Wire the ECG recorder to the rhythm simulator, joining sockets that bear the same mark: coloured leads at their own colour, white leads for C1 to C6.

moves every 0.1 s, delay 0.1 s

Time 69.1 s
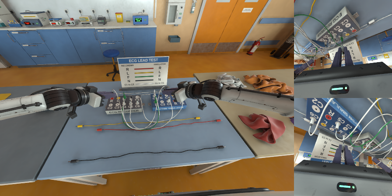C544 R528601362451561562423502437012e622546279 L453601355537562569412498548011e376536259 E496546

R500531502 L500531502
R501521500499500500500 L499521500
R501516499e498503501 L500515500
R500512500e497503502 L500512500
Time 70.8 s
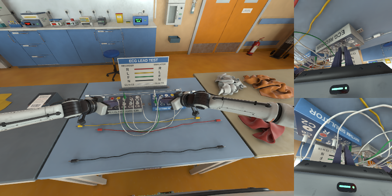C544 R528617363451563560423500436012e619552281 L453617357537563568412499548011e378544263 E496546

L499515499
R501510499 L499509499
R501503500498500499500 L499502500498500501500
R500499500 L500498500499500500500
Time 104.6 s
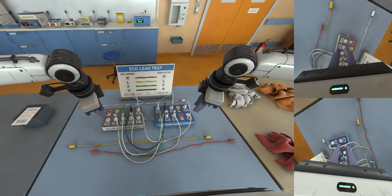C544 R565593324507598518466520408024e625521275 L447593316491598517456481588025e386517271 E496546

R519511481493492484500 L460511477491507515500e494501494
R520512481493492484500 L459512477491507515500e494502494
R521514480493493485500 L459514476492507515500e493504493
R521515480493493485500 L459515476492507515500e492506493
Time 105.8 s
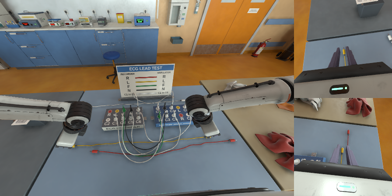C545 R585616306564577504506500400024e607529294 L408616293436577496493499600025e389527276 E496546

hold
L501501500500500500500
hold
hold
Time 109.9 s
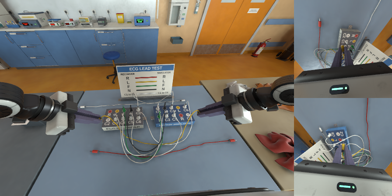C544 R563593322458583538464523410012e640534240 L449592312537584540456478587012e367530237 E496546

R489498521505512513500 L508498523506489488500
R489499522504513513500 L507499524506489489500
R490499523504513512500 L506500525505489489500
R491500524504514511500 L505500525505488489500e502502508
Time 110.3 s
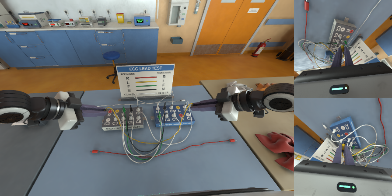C544 R558593331452571551443519420012e640534241 L452592323543573553438481576012e367532238 E496546

R492500524504514511500e499499507 L505499525505488489500e502502509
R492500523504514512500e497498514 L505499524505488489500
R492499523504514512500e497498517 L505500524505488489500
R492500521504513511500e496498518 L505500523505489490500
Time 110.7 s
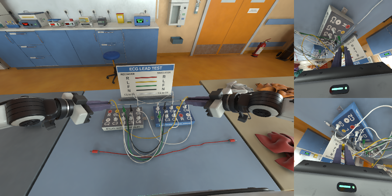C544 R554593342453560565425512435012e638533248 L454592334543561566423487562012e368534243 E496546

R494500519503511509500 L504500520505490491500
R496499512502507506500 L502499512503494494500
hold
hold
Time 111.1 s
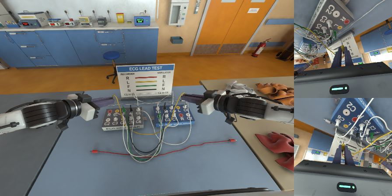C545 R552593347455553572418507444012e637533253 L455592339542555573417492554012e369538245 E496546

hold
hold
hold
hold
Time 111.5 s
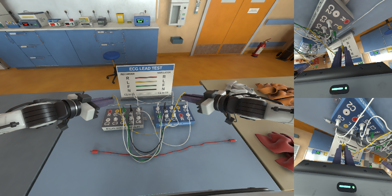C544 R552593347455553572418507444012e637533253 L455592339542555573417492554012e369538245 E496546

hold
R500510503495500500500 L500510503501500496500
R500521506491500499500 L499522507502500493500
R500528507491500499500 L499530507502501492500
R500531506492500499500 L499532505501501494500
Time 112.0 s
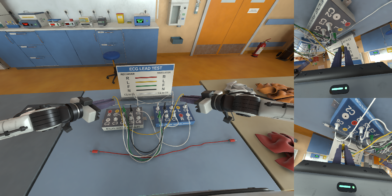C545 R552601349456561566418502443012e635533258 L455600341547550573416497555012e370543245 E496546

R500528502 L500528502501500497500
R500522500 L500522500
R501516500 L500516499
R501511500 L499512500
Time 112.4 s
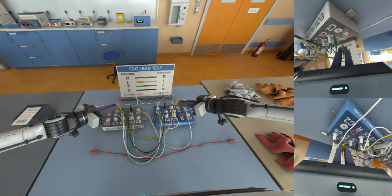C544 R552611350456563564418500443012e633535263 L455610342548548574416499555012e371551245 E496546

R501509500 L499510500
R500509500 L500508500
R500508500 L501508499
R501508500 L500508500
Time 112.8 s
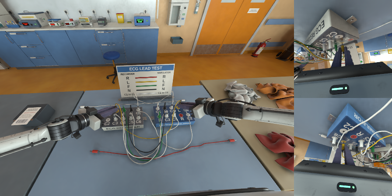C544 R552614350456563564418500443012e633537264 L455614342548547574416499555012e372553245 E496546

R501507499 L500507500499500500500
hold
hold
hold
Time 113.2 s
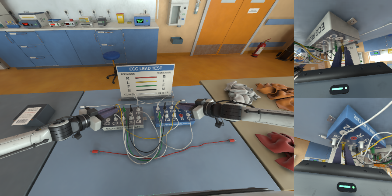C544 R552615350456563564418500443012e633538264 L455615342548547574417499555012e372554245 E496546

R501507499498500499500 L499507499
R501511499 L499511499498500501500
R501515499497500499500 L499515499
R502517498496501498500 L499519499496500502500
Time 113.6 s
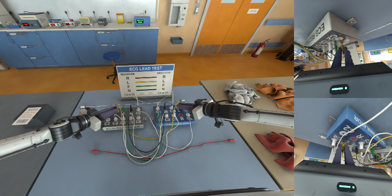C544 R552616351455563564418500443012e632539265 L455615343549546574417499555012e372555245 E496546

R502517498
R502512498 L498518498495499502500
R501506499498500499500 L499511499496499501500
R501499499498500500500 L499505499497499501500
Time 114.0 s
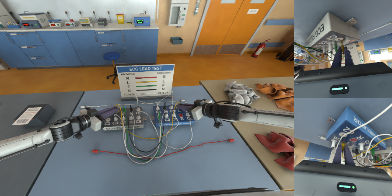C544 R552617351456563564418501443012e632539265 L455615343549545574417499555012e372556244 E496546

R501498500499500500500 L500504500
L500503500
hold
hold
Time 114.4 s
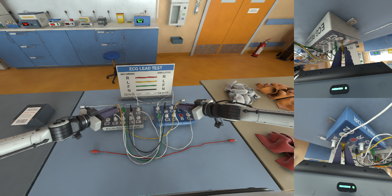C544 R552617350456564563418500443012e632539264 L455615342548547574417499555012e372555244 E496546

L500503500499500500500
R501499500
hold
R501500500
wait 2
L500499499502500498500
L499495499505500496500
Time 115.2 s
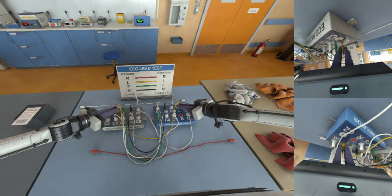C544 R552617350456563563418500443012e632539264 L455615342549545575417500555012e372556243 E496546

L499489499
L500485500
L500491499
L500498500
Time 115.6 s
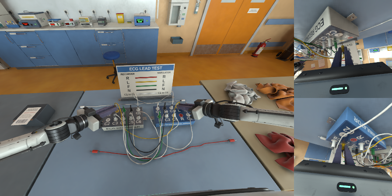C544 R552617350456563563418500443012e632539264 L455610342550542576417500555012e371555241 E496546

hold
L500500500
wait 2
L500504500501500500500
L500507500501499500500
